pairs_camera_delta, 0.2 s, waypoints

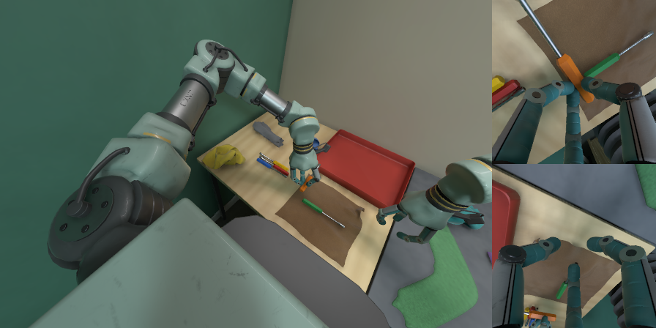R 434 177 480, 1 64 77, -75 51 -42, 40, tips 0 -28 147, 24 14 147, -24 14 146. L 214 65 613, 23 76 62, 72 30 -63, 7, tips 0 19 146, 6 -5 147, -5 -5 147. Base. Camera 590, 0 -64 -77

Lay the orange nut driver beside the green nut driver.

R: position x=+0 y=+0 z=+0 grip=+1 thumb thumb_x=+0 thumb_y=+0 thumb_z=+0 index index_x=+0 index_y=+0 index_z=+0 middle middle_x=-1 middle_y=+1 middle_z=+1 | L: position x=+8 y=+5 z=-3 rotation rx=+0.0 ry=+7.3 rz=+8.9 grip=-2 thumb thumb_x=+0 thumb_y=-13 thumb_z=-5 index index_x=-14 index_y=+10 index_z=-11 middle middle_x=+15 middle_y=+10 middle_z=-11 | base forward=+0 left=+0 turn_left=+0.0
